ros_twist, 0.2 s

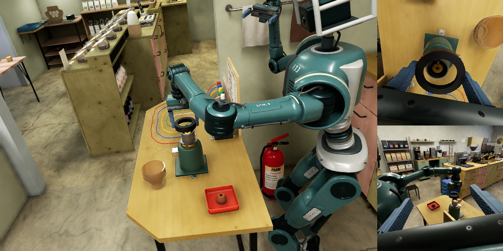R 306 -244 520, 19 98 -7, 96 -18 21, 110. L 512 199 229, 0 1 -100, 94 33 0, 83. Base. Camera 87 1086 798, 36 -78 -51, -93 -35 -12

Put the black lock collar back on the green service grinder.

right_twist: {linear: {x: 0.000, y: 0.000, z: 0.000}, angular: {x: 0.00, y: 0.00, z: 0.00}}
right_gripper: {position: 0.110}
left_twist: {linear: {x: 0.012, y: -0.070, z: -0.095}, angular: {x: 0.02, y: 0.01, z: 0.02}}
left_gripper: {position: 0.073}
cmd_vel: {linear: {x: 0.000, y: 0.000}, angular: {z: 0.00}}
